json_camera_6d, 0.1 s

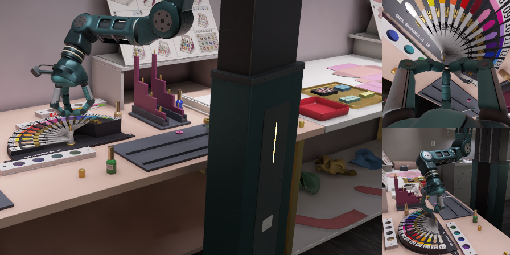R -330 -32 1481, -4 94 33, 55 -26 80, 10, tips 0 -13 136, 13 7 136, -11 7 137. Base. Camera 564, 4 -94 -33
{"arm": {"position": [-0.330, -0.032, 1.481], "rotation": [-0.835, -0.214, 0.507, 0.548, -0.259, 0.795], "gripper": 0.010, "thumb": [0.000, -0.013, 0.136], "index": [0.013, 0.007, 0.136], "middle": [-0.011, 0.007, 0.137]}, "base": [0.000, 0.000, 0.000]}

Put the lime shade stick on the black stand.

{"arm": {"position": [-0.331, -0.027, 1.482], "rotation": [-0.835, -0.213, 0.507, 0.548, -0.259, 0.795], "gripper": 0.000, "thumb": [0.000, -0.011, 0.134], "index": [0.009, 0.004, 0.134], "middle": [-0.007, 0.004, 0.133]}, "base": [0.000, 0.000, 0.000]}
